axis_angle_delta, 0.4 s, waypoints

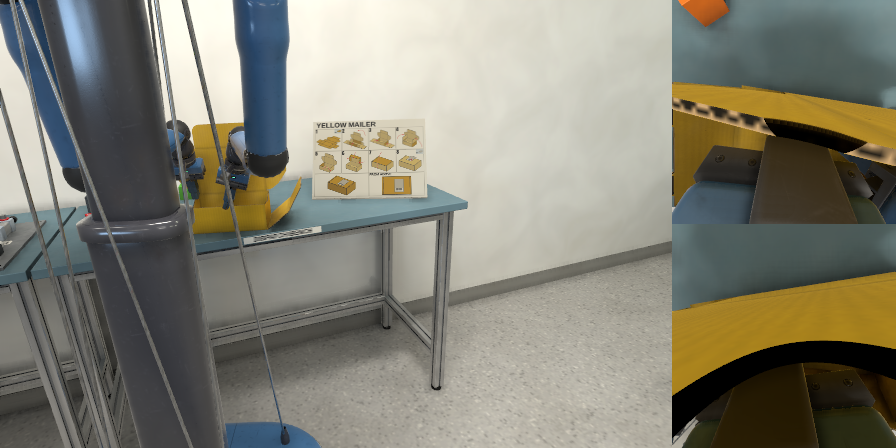R 484 4 911, 13 33 -93, 8 -94 -32, 2. L 507 109 943, 39 1 -92, 3 -100 0, 0. Base. Camera -806 -338 1302, 94 0 -34, -1 -100 -4

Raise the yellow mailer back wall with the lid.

right position: 1.6 -7.3 4.2; rotation: -0.82 -0.55 -0.16 13.1; gripper: 3.6
left position: -0.2 0.1 -0.9; rotation: 0.09 1.00 0.00 0.8; gripper: 0.0
